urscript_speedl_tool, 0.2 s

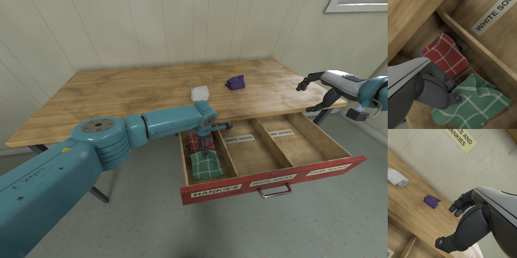R 359 244 385, -8 87 49, -15 -50 85, 59, tips 15 10 124, 21 84 125, 4 84 125. L 49 504 353, 9 88 -47, 15 -48 -87, 0, tips 14 -38 125, 22 -52 126, 3 -53 126. Base. Head 0 45. Camera 1227, 0 71 71, 100 0 0

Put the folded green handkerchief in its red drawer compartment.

speedl(in_tool([0.000, 0.000, 0.000, 0.00, 0.00, 0.00]), a=5) # right
rq_move(96) # right
set_thumb([0.000, 0.000, 0.000]) # right
set_index([0.000, 0.000, 0.000]) # right
set_middle([0.000, 0.000, 0.000]) # right
speedl(in_tool([-0.001, -0.041, 0.023, 0.10, -0.01, 0.00]), a=5) # left
rq_move(255) # left
set_thumb([0.000, 0.000, 0.000]) # left
set_index([0.000, 0.000, 0.000]) # left
set_middle([0.000, 0.000, 0.000]) # left
set_base([0.000, 0.000, 0.00])
set_head([0.00, 0.00])
